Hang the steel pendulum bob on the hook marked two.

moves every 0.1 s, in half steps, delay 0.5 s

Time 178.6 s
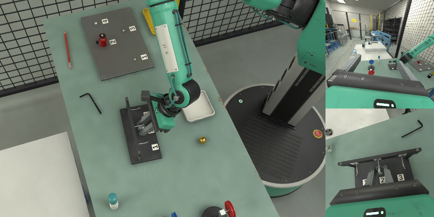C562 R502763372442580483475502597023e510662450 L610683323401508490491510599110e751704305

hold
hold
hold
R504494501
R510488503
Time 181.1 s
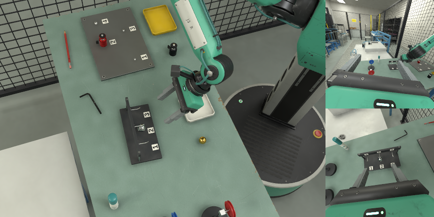C562 R518738376440578484475501597070e514652459 L610683323401508490491510599110e751704305

hold
hold
hold
hold
hold
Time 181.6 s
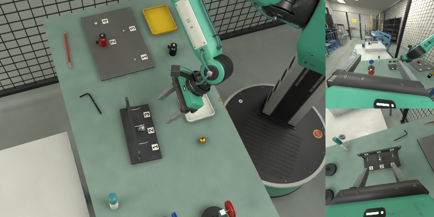C562 R518738376440578484475501597070e514652459 L610683323401508490491510599110e751704305

done
